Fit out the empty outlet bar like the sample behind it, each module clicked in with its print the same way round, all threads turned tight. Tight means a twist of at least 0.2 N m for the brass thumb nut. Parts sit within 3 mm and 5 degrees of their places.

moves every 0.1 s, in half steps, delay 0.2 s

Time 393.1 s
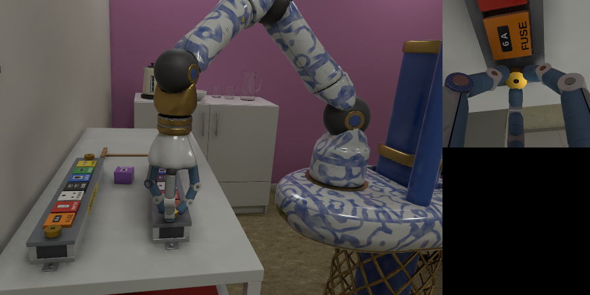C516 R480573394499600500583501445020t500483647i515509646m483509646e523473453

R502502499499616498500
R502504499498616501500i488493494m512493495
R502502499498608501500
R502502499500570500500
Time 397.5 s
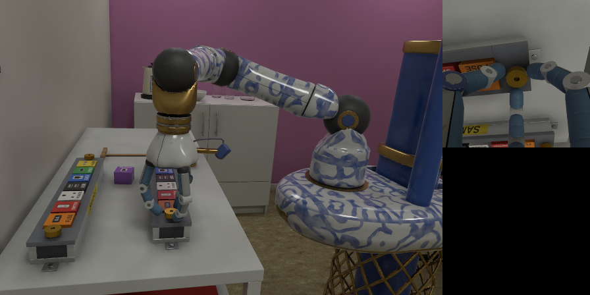C516 R480573394501600500457500410030t500477647i520511646m480512646e500511473

R502502499500504500500t500508500i493496500m506496500
R502504499500516500500t500502500i499499500m501499500
R502502499500554500500t500504498i494497497m506496497e502494499
R500500500500596500500t500507496i491495495m509494495
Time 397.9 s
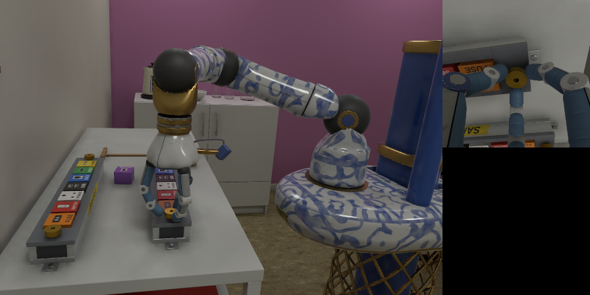C516 R480574394500600500455500411023t500481647i517510647m483510647e500511473

R500500500498618501500t500509496i489494495m511493495
R500498500499622502500i489496495e508476500
R500498500499622502500
R500500500498620501500m509493495
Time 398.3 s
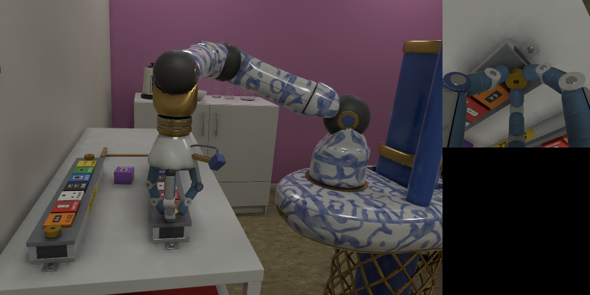C516 R480574394500600500409500459020t500482646i516507645m485510646e501507472

R500498500498620501500
R500498500498622501500
R501500502498622501500e511474495
R501498502498622501500
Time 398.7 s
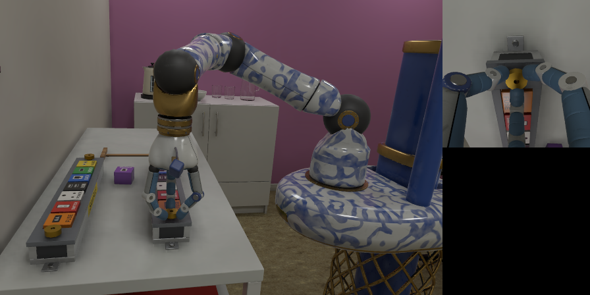C516 R480574394500600500411500545020t500482646i516508645m485510646e503501471

R501498502498622501500
R501500502501620502500
R501500502501620502500i489498495m508492495
R500498500498620501500e517470487
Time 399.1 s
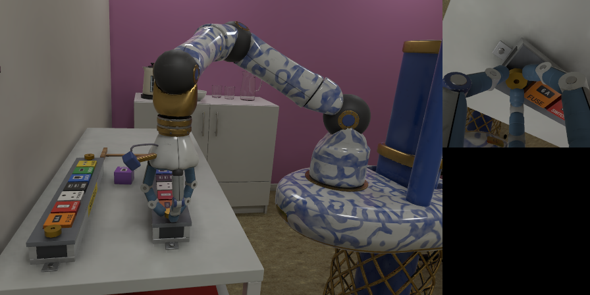C516 R480574394500600500478500598020t500482646i516507645m485510645e506495470

R501498502498620501500
R502500501498620501500
R502500499501622502500
R502498499500622500500
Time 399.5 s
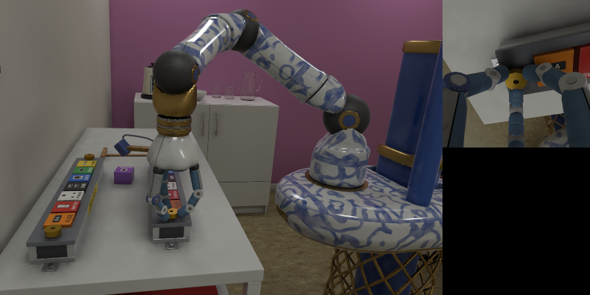C516 R480574394500600500561500579020t500482646i515508645m484509646e510488467

R502498499500622500500e521474478
R502498499500622500500
R502500499500622500500
R502498499501622502500
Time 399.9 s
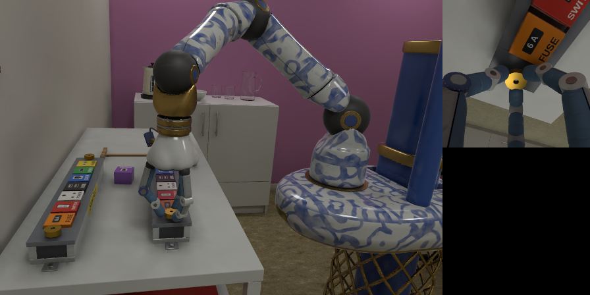C516 R480574394500600500600500503020t500482646i515508645m484509645e515482462

R500498500501620502500
R500498500498620501500
R500498500498622501500
R500500500500620500500
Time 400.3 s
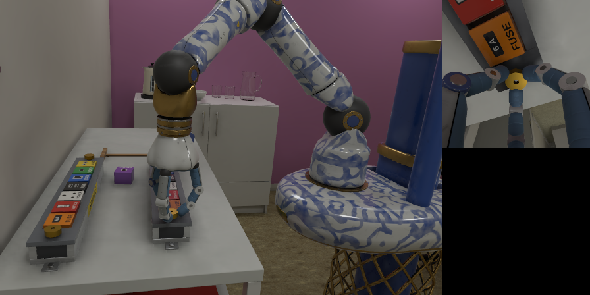C516 R480574394500600500566500425020t500482646i515508645m484509645e520476456

R499498498500620500500e516486475
R500498500500614500500
R500498500500574500500
hold
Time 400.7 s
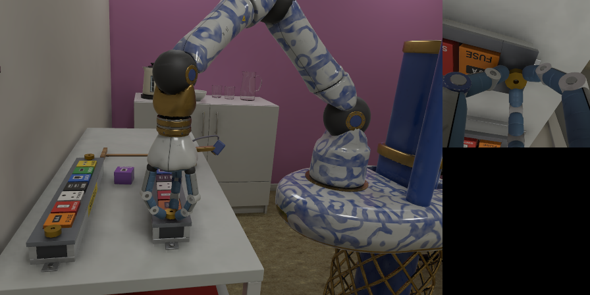C516 R480574394500600500484500401020t500482646i515508645m484509645e524472451

hold
hold
Ri490498496
hold
hold
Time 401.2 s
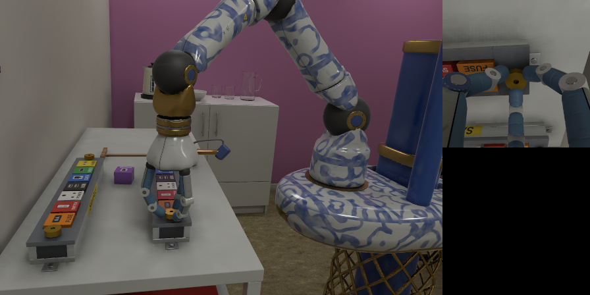C516 R480574394500600500463500407020t500482646i515508645m484509645e526471449

hold
R498492501t500504498i495499498m505496498
R498488501500492500500t500499500i500499500m501500500
R500488500500452500500i501500500m499500500
R500492500500406500500t500499500i501501500m499501500
R501498502500382500500t500498500m498502500
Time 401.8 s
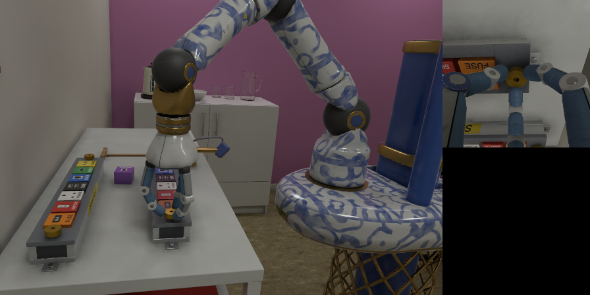C516 R480573394500600500469500405022t500481646i516509646m484509646e526471449

R500500500500378500500i501501500
R500500500500378500500t500498500i502501500m498501500e475522530
R500502500502378499500t500498501i503502501m498501501
R501500502502380499500
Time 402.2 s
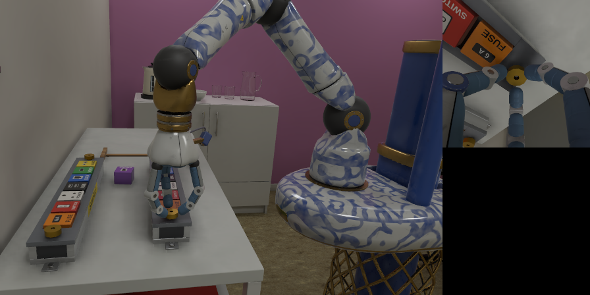C516 R480572394500600500550500413025t500479646i517510646m482510646e523473454

R502500499500380500500
R500500500499378498500m499501500
R500500500501376498500
R500500500502380499500e474532526
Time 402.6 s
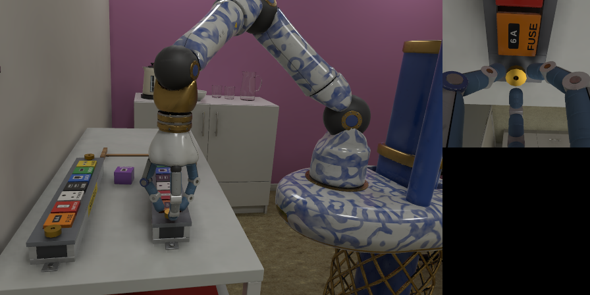C516 R480572394500600500599500484029t500477647i520511647m480511647e518478460

R500500500500380500500
R501500502500380500500
R500500500500378500500
R500500500502376499500
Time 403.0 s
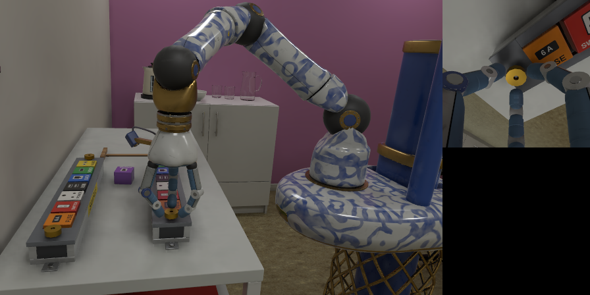C516 R480572394500600500575500566030t500477647i520511647m480512646e512485465

R500500500502378499500
R500500500502380499500e479538516
R500500500501378498500
R500500500501378498500
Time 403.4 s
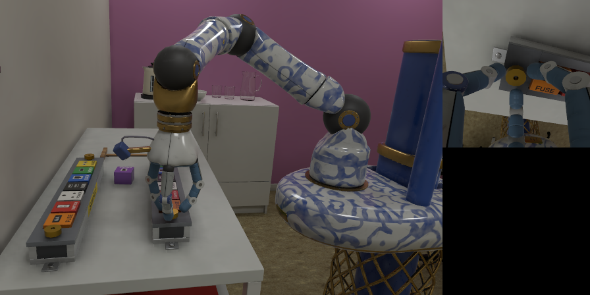C516 R480572394500600500496500600030t500477647i520511647m480512646e508491468

R500500500500378500500
R500500500500378500500
R501500502502378499500e486536508
R500500500502378499500
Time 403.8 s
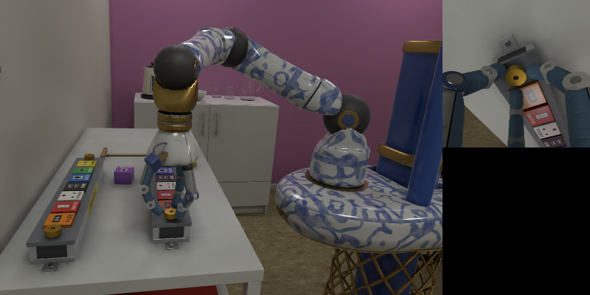C516 R480572394500600500420500560030t500477647i520511647m480512647e505498471

R500500500502378499500
R500500500502380499500
R500500500502378499500e488530501
R502504499502376499500
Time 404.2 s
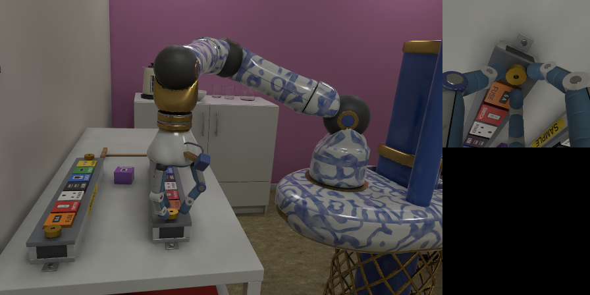C516 R480572394500600500403500477030t500477647i520511647m480512647e502505473

R500506500502386499500
R500504500502428499500
R500502500502472499500
hold
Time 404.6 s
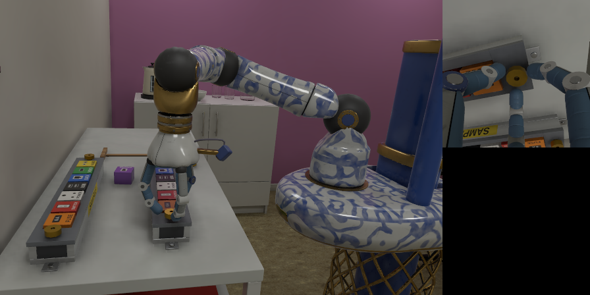C516 R480573394500600500452500412030t500477647i520511647m480512647e500511473

hold
R502502499500506500500t500504500i498499500m502499500
R502504499499518498500t500506500i496498500m507496500
R502502499498556499500t500506500m509495500e501500502
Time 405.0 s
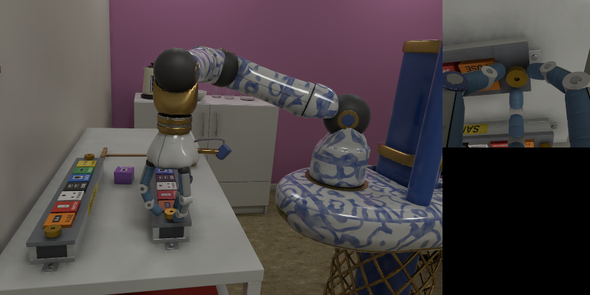C516 R480573394500600500457500410030t500477647i520511647m480512647e500511473

R500500500498596501500t500506500i496497500m504497500
R500500500498616501500t500503499i498499499
R500500500498620501500t500506497i493497497m505494496
R500500500498622501500t500509495i489494494m510491493e510474497
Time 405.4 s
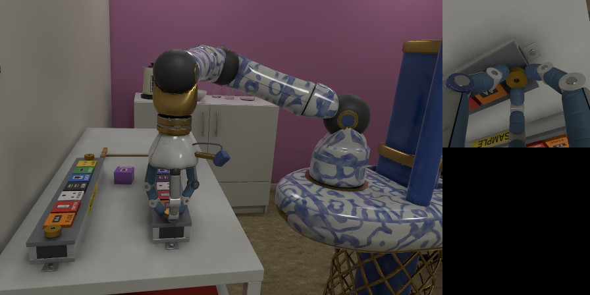C516 R480574394500600500419500441022t500482648i517510647m485511648e500510473

R500500500498622501500t500511494i487493493m512490492
R500500500498622501500
R500498500498622501500e511470493
R500498500501622502500m511491494
